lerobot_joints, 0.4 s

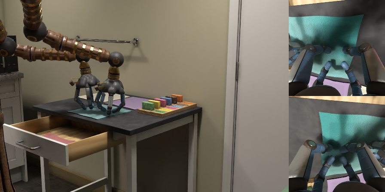R joints -62 55 112 90 -43 -80 -88, 595 -113 842, 0 21 -98, 71 69 14, 37, tips 0 -31 174, 25 0 171, 0 25 171, -24 0 171. L joints 41 35 -90 87 43 -79 1, 602 34 843, 0 -21 -98, -71 69 -15, 56, tips 0 38 176, 37 0 175, 0 -37 175, -37 -1 175. Torso joints 563. Base. Camera -778 -1557 1327, 74 64 -20, 66 -75 0
{"right_j1.pos": -62.3, "right_j2.pos": 54.6, "right_j3.pos": 111.9, "right_j4.pos": 90.1, "right_j5.pos": -43.3, "right_j6.pos": -80.4, "right_j7.pos": -88.1, "right_grip.pos": 19, "right_thumb_x.pos": 0.0, "right_thumb_y.pos": -31.2, "right_thumb_z.pos": 173.5, "right_index_x.pos": 25.1, "right_index_y.pos": -0.1, "right_index_z.pos": 171.0, "right_middle_x.pos": -0.2, "right_middle_y.pos": 25.1, "right_middle_z.pos": 171.1, "right_ring_x.pos": -24.0, "right_ring_y.pos": -0.1, "right_ring_z.pos": 171.0, "left_j1.pos": 40.6, "left_j2.pos": 34.9, "left_j3.pos": -89.6, "left_j4.pos": 86.6, "left_j5.pos": 43.0, "left_j6.pos": -78.6, "left_j7.pos": 1.1, "left_grip.pos": 29, "left_thumb_x.pos": 0.0, "left_thumb_y.pos": 38.1, "left_thumb_z.pos": 175.7, "left_index_x.pos": 37.3, "left_index_y.pos": 0.2, "left_index_z.pos": 175.4, "left_middle_x.pos": 0.2, "left_middle_y.pos": -37.3, "left_middle_z.pos": 175.4, "left_ring_x.pos": -37.1, "left_ring_y.pos": -1.0, "left_ring_z.pos": 175.3, "t1.pos": 563.0, "forward.pos": 0.0, "left.pos": 0.0, "turn_left.pos": 0.0}

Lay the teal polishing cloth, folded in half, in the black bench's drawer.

{"right_j1.pos": -62.3, "right_j2.pos": 54.5, "right_j3.pos": 112.0, "right_j4.pos": 90.2, "right_j5.pos": -43.0, "right_j6.pos": -80.5, "right_j7.pos": -88.4, "right_grip.pos": 34, "right_thumb_x.pos": 0.0, "right_thumb_y.pos": -44.6, "right_thumb_z.pos": 179.9, "right_index_x.pos": 41.7, "right_index_y.pos": -0.1, "right_index_z.pos": 178.8, "right_middle_x.pos": -0.2, "right_middle_y.pos": 41.7, "right_middle_z.pos": 178.8, "right_ring_x.pos": -42.9, "right_ring_y.pos": -0.2, "right_ring_z.pos": 179.4, "left_j1.pos": 40.8, "left_j2.pos": 34.9, "left_j3.pos": -89.7, "left_j4.pos": 86.5, "left_j5.pos": 43.0, "left_j6.pos": -78.5, "left_j7.pos": 0.9, "left_grip.pos": 9, "left_thumb_x.pos": 0.0, "left_thumb_y.pos": 20.9, "left_thumb_z.pos": 170.7, "left_index_x.pos": 14.9, "left_index_y.pos": 0.2, "left_index_z.pos": 168.0, "left_middle_x.pos": 0.2, "left_middle_y.pos": -15.1, "left_middle_z.pos": 168.0, "left_ring_x.pos": -13.8, "left_ring_y.pos": 0.0, "left_ring_z.pos": 167.9, "t1.pos": 563.0, "forward.pos": 0.1, "left.pos": 0.1, "turn_left.pos": 0.0}
